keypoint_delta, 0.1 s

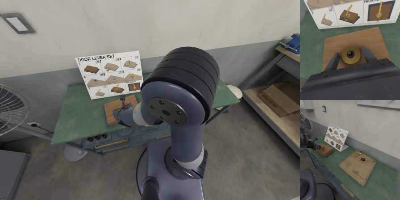R -182 563 329, -36 68 64, 87 0 50, 71. Camera 1442, 0 82 57, 100 0 0

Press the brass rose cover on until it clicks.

R501492501498499498498501498
